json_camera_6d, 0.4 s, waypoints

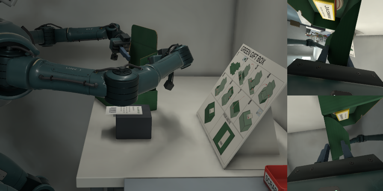R 37 -107 1366, -39 6 92, -91 13 -39, 37. L -40 -155 1512, 44 59 -68, 89 -14 44, 39. Base. Camera 487, 2 -95 -30
{"right": {"position": [0.037, -0.107, 1.366], "rotation": [0.141, 0.990, -0.008, -0.911, 0.127, -0.393], "gripper": 0.037}, "left": {"position": [-0.040, -0.155, 1.512], "rotation": [-0.163, 0.794, 0.586, 0.885, -0.144, 0.442], "gripper": 0.039}, "base": [0.000, 0.000, 0.000]}

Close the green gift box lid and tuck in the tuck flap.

{"right": {"position": [0.027, -0.114, 1.386], "rotation": [0.159, 0.987, -0.004, -0.894, 0.142, -0.424], "gripper": 0.006}, "left": {"position": [-0.029, -0.149, 1.492], "rotation": [-0.152, 0.793, 0.589, 0.900, -0.136, 0.415], "gripper": 0.022}, "base": [0.000, 0.000, 0.000]}
